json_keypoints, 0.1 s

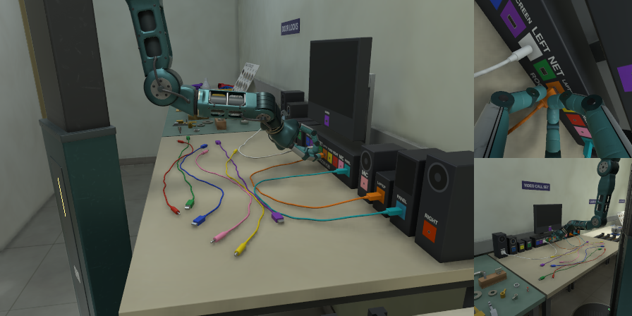R 498 -199 904, 74 -41 -53, -19 -89 42, 11, tips 0 -19 153, 0 0 143, -18 10 152. Base. Camera -306 -850 1210, 58 75 -30, 79 -62 -3
{"arm": {"points": [408.5, -150.1, 967.7, 500.6, -185.9, 897.9, 494.9, -212.9, 910.8], "thumb": [0.0, -19.4, 152.5], "index": [0.3, 0.2, 142.9], "middle": [-18.1, 10.4, 152.4]}, "base": [0.0, 0.0, 0.000]}

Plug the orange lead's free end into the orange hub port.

{"arm": {"points": [394.3, -141.0, 952.6, 494.8, -173.7, 891.0, 483.2, -214.8, 912.6], "thumb": [0.0, -24.7, 152.0], "index": [15.3, 9.2, 149.9], "middle": [-22.7, 13.2, 152.0]}, "base": [-0.1, 0.0, 0.000]}
